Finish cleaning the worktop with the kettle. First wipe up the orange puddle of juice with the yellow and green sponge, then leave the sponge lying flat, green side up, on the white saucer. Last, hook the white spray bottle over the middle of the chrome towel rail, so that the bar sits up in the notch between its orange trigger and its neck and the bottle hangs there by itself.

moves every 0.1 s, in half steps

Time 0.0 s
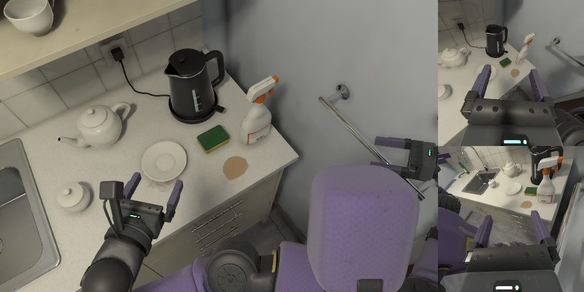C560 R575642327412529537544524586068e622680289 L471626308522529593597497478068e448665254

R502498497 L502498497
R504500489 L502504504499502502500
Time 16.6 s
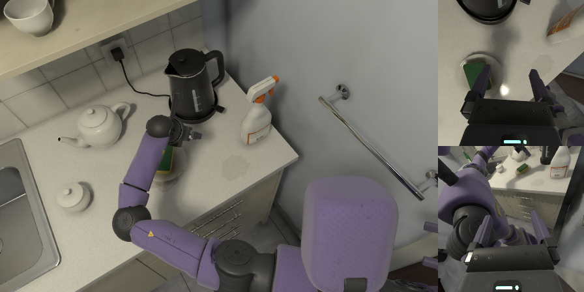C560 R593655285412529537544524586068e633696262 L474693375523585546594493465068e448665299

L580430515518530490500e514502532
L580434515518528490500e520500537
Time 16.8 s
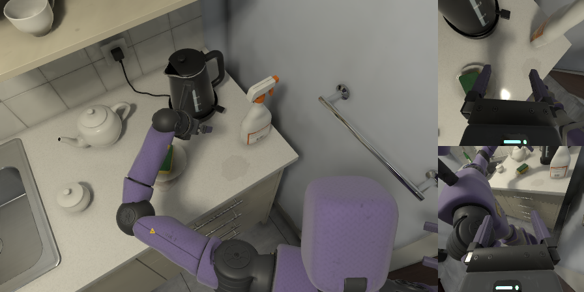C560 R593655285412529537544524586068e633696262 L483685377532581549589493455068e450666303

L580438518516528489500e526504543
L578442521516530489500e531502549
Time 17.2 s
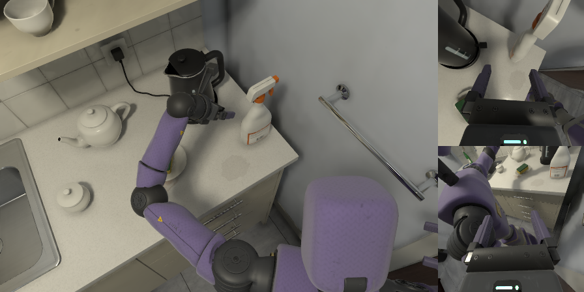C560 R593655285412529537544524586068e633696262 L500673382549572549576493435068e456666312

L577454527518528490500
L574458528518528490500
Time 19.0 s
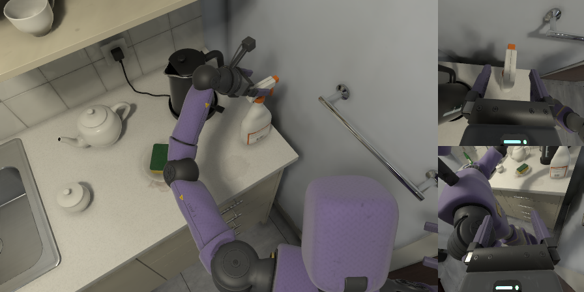C560 R594655285412529537544524586068e633696261 L523660392570558542552500415068e474663327

L503512499
L506524501
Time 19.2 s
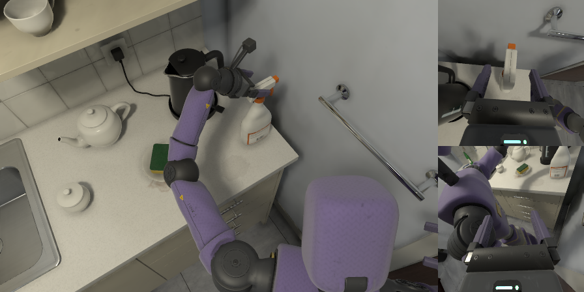C560 R594655285412529537544524586068e633696261 L524662392570558542552500415068e474664327

L507534504
L509540505
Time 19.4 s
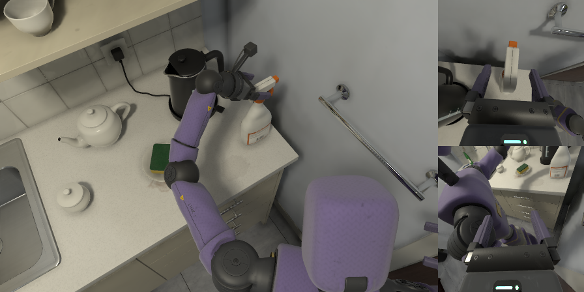C560 R594655285412529537544524586068e633696261 L525667393570558542552500415068e474666327

L508536502
L506526501
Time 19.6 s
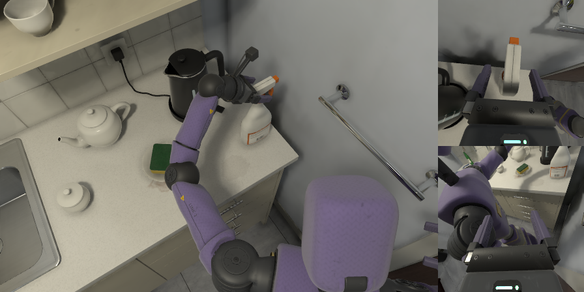C560 R594655285412529537544524586068e633696261 L526670394570558542552500415068e474668327

L503514499
hold
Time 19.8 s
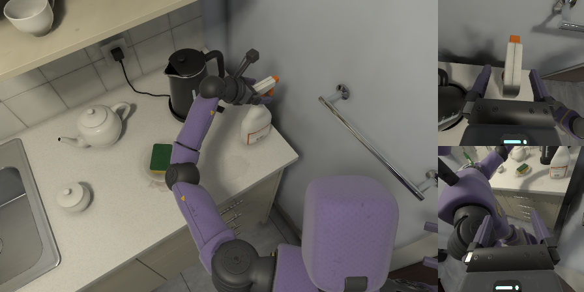C560 R594655285412529537544524586068e633696261 L526672394570558542552500415068e474669327

hold
hold
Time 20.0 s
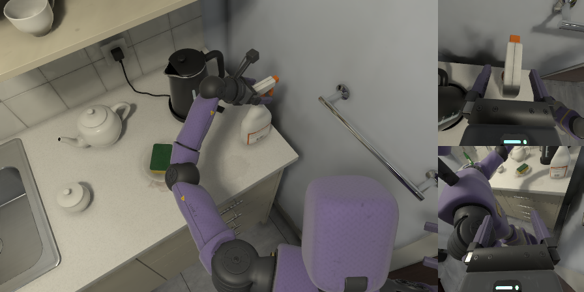C560 R594655285412529537544524586068e633696261 L526672394570558542552500415068e474669327

L499498497500500500460
L499498497500500500460
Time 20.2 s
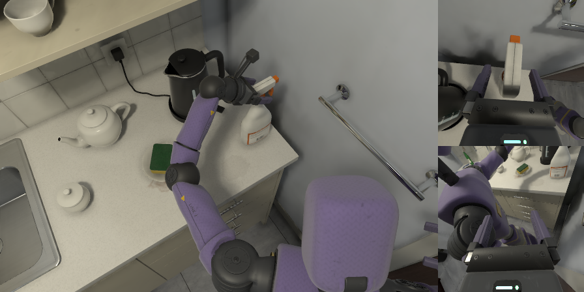C560 R594655285412529537544524586068e633696261 L526672394570558542552500415068e474669327

L499500497500500500460
L498500496500500500460
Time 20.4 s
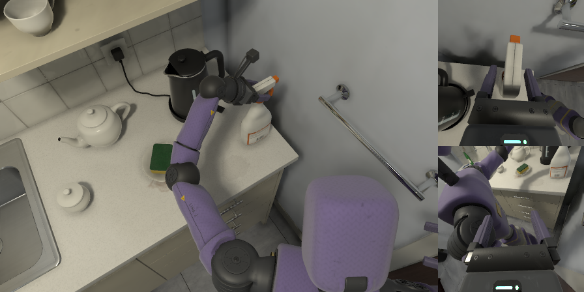C560 R594655285412529537544524586068e633696261 L526672394570558542552500415041e474669327

L498498496500500500460
L499498497500500500466
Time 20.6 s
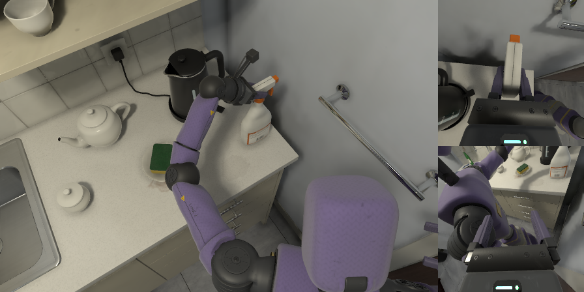C560 R594655285412529537544524586068e633696261 L526672394570558542552500415024e474669327

hold
hold
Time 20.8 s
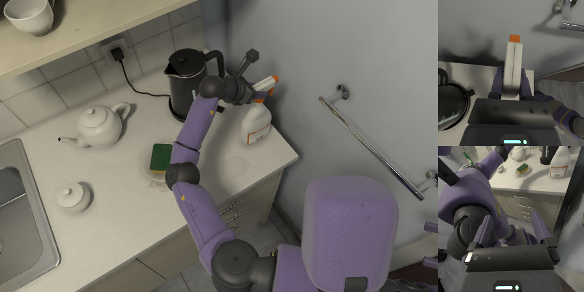C560 R594655285412529537544524586068e633696261 L526672394570558542552500415024e474669327

hold
hold
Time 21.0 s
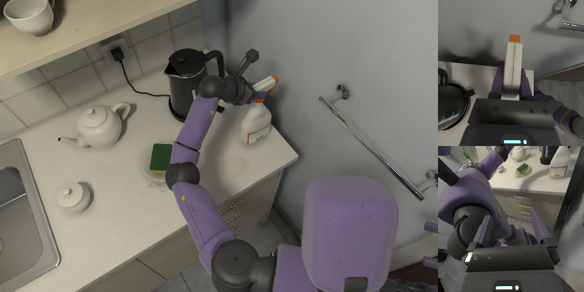C560 R594655285412529537544524586068e633696261 L526672394570558542552500415024e474669327

L498486492
L499470486
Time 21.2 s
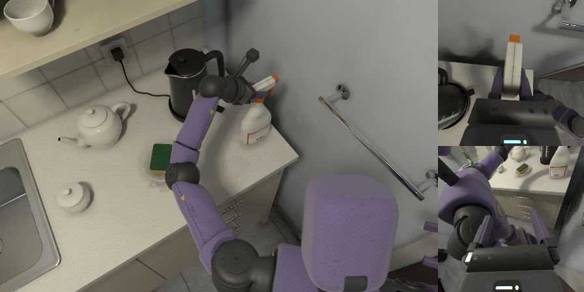C560 R594655286412529537544524586068e633696261 L526670394569559542552499415024e474668327

L505450473
L513438459
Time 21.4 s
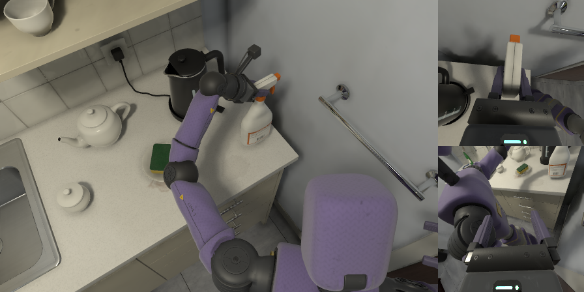C560 R593655286412529537544524586068e633696261 L527665390569559542552499415024e473666327

L535452444
L559474435
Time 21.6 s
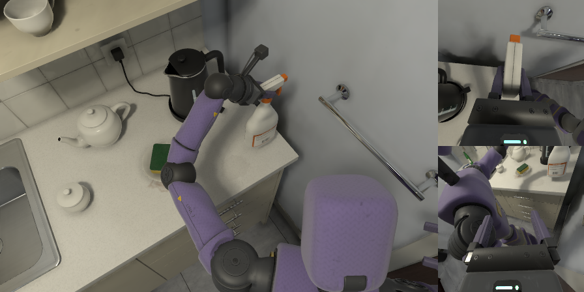C560 R593654285412529537544524586068e633696261 L532661384569558542552500415024e472665326

L569488432
L569492432
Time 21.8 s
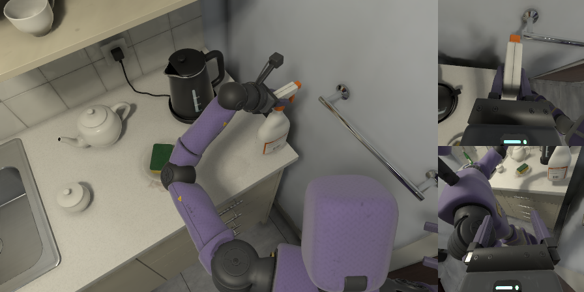C560 R594655285412529537544524586068e633696261 L539661377569558542552500415024e472665326

L569492432
L570492430
